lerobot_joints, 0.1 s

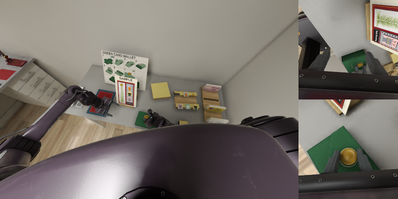R joints -8 32 -55 98 11 -31 -156, 365 -44 54, 55 33 -76, 51 -86 0, 38. L joints 33 44 -49 79 -73 -9 -32, 442 186 128, -8 -44 -89, 69 -67 27, 80. Torso joints 930. Base. Camera 119 -12 822, 46 -10 -88, -20 -98 0
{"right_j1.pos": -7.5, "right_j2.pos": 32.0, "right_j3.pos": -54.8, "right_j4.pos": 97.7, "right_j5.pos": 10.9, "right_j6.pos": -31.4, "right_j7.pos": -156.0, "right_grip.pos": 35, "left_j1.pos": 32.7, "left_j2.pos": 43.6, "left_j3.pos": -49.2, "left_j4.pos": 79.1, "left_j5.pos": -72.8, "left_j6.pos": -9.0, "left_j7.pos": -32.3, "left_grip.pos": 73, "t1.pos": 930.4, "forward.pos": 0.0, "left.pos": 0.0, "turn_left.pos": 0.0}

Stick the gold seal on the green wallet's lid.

{"right_j1.pos": -7.5, "right_j2.pos": 31.6, "right_j3.pos": -54.7, "right_j4.pos": 96.9, "right_j5.pos": 10.8, "right_j6.pos": -31.0, "right_j7.pos": -156.1, "right_grip.pos": 26, "left_j1.pos": 32.8, "left_j2.pos": 43.6, "left_j3.pos": -49.3, "left_j4.pos": 78.9, "left_j5.pos": -72.8, "left_j6.pos": -8.9, "left_j7.pos": -32.4, "left_grip.pos": 73, "t1.pos": 930.6, "forward.pos": 0.0, "left.pos": 0.0, "turn_left.pos": 0.0}
